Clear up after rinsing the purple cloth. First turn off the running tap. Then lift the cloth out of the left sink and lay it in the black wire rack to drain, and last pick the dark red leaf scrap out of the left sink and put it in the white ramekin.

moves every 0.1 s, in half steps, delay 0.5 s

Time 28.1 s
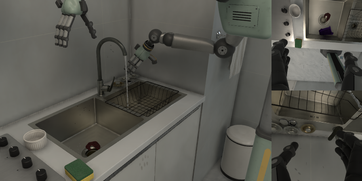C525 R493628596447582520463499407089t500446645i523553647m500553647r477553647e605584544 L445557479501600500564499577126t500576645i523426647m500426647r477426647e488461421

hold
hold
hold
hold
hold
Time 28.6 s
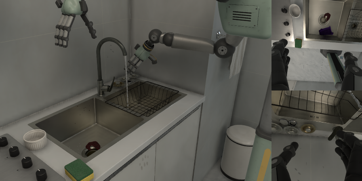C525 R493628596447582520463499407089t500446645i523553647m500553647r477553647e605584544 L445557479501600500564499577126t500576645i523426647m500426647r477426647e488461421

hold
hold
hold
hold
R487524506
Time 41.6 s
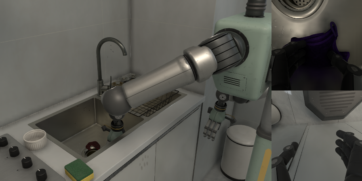C525 R604698535493600505436500423089t500446645i523553647m500553647r477553647e693625535 L475703495498600499564502577050t500534645i523468646m500466646r477465646e483598432

Li500505500m500504500
Lt500494499r500505500
Lt500495500i500505500m500504500
hold
Lt500496500i500504500m500503501r500504500
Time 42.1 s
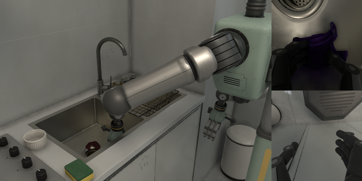C525 R604698535493600505436500423089t500446645i523553647m500553647r477553647e693625535 L475703495499600499564502577041t500529645i523472646m500470646r477468646e483598432

Lt500495500i500504500m500503501
Lt500495500i500504500m500503501r500504500
Lt500495500i500505500m500504501
Lt500494499
Lt500494499i500505500m500504500r500504500
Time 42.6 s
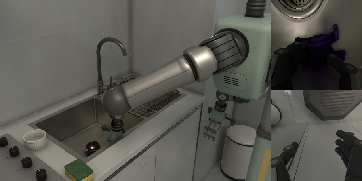C525 R604698535493600505436500423089t500446645i523553647m500553647r477553647e693625535 L475703495499600499564502577032t500523645i523476646m500473646r477471646e483598432

Lt500494500i500505500m500505500r500504501
Lt500499500i500505500
Li500506499m500500501r500504500
Li500506500r500505500
Li500506500r500505500
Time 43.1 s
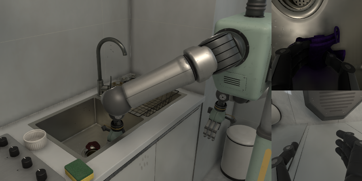C525 R604698535493600505436500423089t500446645i523553647m500553647r477553647e693625535 L475703496499600499564502577027t500520645i523478647m500475647r477473646e483598431

Lt500498499i500501500
Lt500497499i500502499m500501500r500501500
Lt500484494i500509497m500507498r500507498
Lt500474488i500515495m500513496r500513496
Lt500468482i500519493m500517495r500517495
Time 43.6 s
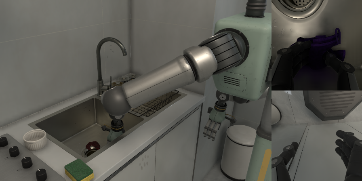C525 R604698535493600505436500423089t500446645i523553647m500553647r477553647e693625535 L475703495499600499564501577026t500520646i523481647m500476647r477475647e483598431

Lt500472484
hold
hold
hold
hold
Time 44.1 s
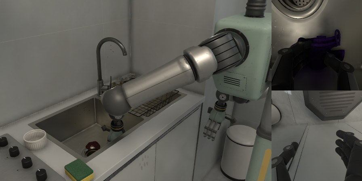C525 R604698535493600505436500423089t500446645i523553647m500553647r477553647e693625535 L475703496499600499564501577020t500515644i523484646m500478646r477478646e483598431

hold
hold
hold
hold
hold
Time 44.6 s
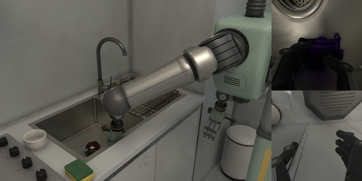C525 R604698535493600505436500423089t500446645i523553647m500553647r477553647e693625536 L475703496499600499564501577017t500513643i523485646m500478646r477480645e483598431

hold
hold
hold
hold
hold
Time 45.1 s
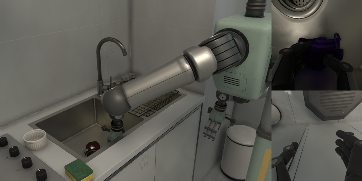C525 R604698535493600505436500423089t500446645i523553647m500553647r477553647e693625536 L475703496499600499564501577017t500513643i523485646m500478646r477480645e483598431

hold
hold
hold
hold
hold
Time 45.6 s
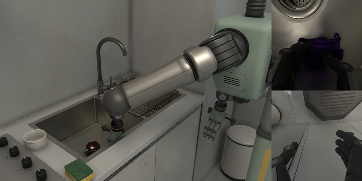C525 R604698535493600505436500423089t500446645i523553647m500553647r477553647e693625536 L475703496499600499564501577017t500513643i523485646m500478646r477480645e483598431

hold
hold
hold
L509480505
L510450512
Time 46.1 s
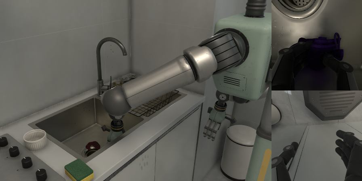C525 R604698535493600505436500423089t500446645i523553647m500553647r477553647e693625536 L475703496499600499564501577017t500513643i523485646m500478646r477480645e483598431

L509430519
L510418523502500500500e485462505
L515412528502500500500e478444512
L518406535504500501500e474426523
L519406539504500501500e475416529
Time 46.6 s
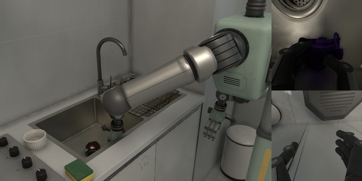C525 R604698535493600505436500423089t500446645i523553647m500553647r477553647e693625536 L476702496499600499564501577017t500513643i523486646m500478646r477481645e483597431

L520406543504500501500e480414534
L520406543504500501500e486416533
L522406543506500501500e490408536
L524406546506500501500e496402537
L529412548506500501500e503418538
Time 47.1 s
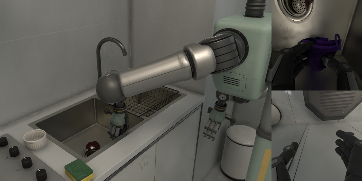C525 R604698535493600505436500423089t500446645i523553647m500553647r477553647e693625536 L480678504498600502564499577017t500513643i523487645m500478646r477482645e477580435

L545424557509500503500e508432545
Re501500504 L558446563511500504500e511452551
L560466577511500504500e514472567
L554484588511500502500e518490578
R502500498 L541500594
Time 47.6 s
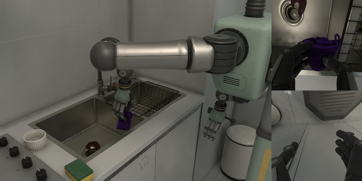C525 R604698535493600505436500423089t500446645i523553647m500553647r477553647e693625535 L485655515497600507564497577017t500513643i523487645m500478646r477482645e474560443

L534506600506500499500
L530510598504502501500
L530510598504502501500
L529514596504500501500
L526522589504500501500
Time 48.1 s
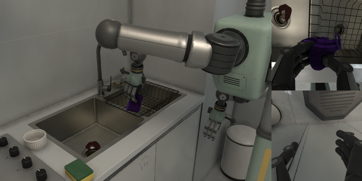C525 R604698535493600505436500423089t500446645i523553647m500553647r477553647e694625536 L498643534494599515564493577017t500513643i523487645m500478646r477482645e478548459

L518534570504500501500
L512544545504500501500e525540536
L504550524
L500556514
L497558507
